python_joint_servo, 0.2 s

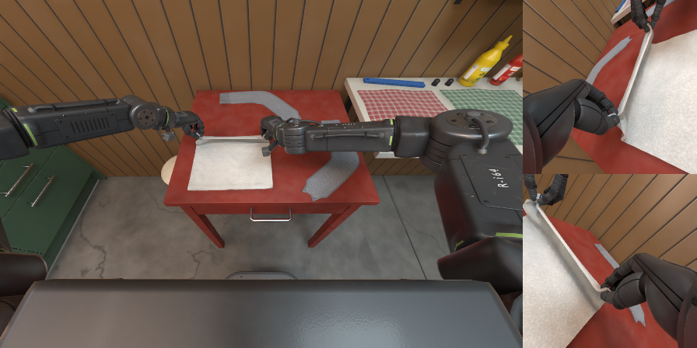R joints 82 31 -106 102 15 -45 84, 584 -12 874, 33 15 -93, 84 40 36, 0, tips 12 34 104, 18 46 106, 3 45 105, -10 39 102, -23 41 92. L joints 96 54 -118 94 95 -23 -5, 583 220 876, 9 -7 -99, -76 64 -12, 0, tips 15 -36 103, 18 -48 105, 3 -49 106, -11 -43 102, -23 -44 92. Torso joints 692. Base. Head 0 57. Camera 123 1 1348, 54 0 -84, 0 -100 0
right.servo_j([1.424, 0.541, -1.852, 1.774, 0.266, -0.792, 1.473])
right.gripper.move(0.000)
right.move_thumb(0.012, 0.034, 0.104)
right.move_index(0.018, 0.046, 0.106)
right.move_middle(0.003, 0.045, 0.105)
right.move_ring(-0.010, 0.039, 0.102)
right.move_little(-0.023, 0.041, 0.092)
left.servo_j([1.670, 0.949, -2.062, 1.632, 1.661, -0.394, -0.084])
left.gripper.move(0.000)
left.move_thumb(0.015, -0.036, 0.103)
left.move_index(0.018, -0.048, 0.105)
left.move_middle(0.003, -0.049, 0.106)
left.move_ring(-0.011, -0.043, 0.102)
left.move_little(-0.023, -0.044, 0.092)
torso.move(0.692)
base.move(0.000, 0.000, 0.000)
head.move(0.002, 0.999)

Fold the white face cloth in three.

right.servo_j([1.288, 0.598, -1.828, 1.909, -0.011, -0.894, 1.594])
right.move_thumb(0.014, 0.046, 0.099)
right.move_index(0.017, 0.035, 0.102)
right.move_middle(0.003, 0.041, 0.103)
right.move_little(-0.023, 0.042, 0.092)
left.servo_j([1.553, 1.045, -1.963, 1.689, 1.885, -0.437, -0.506])
left.move_thumb(0.014, -0.045, 0.099)
left.move_index(0.017, -0.041, 0.102)
left.move_middle(0.003, -0.045, 0.103)
left.move_ring(-0.011, -0.044, 0.102)
head.move(0.003, 1.000)
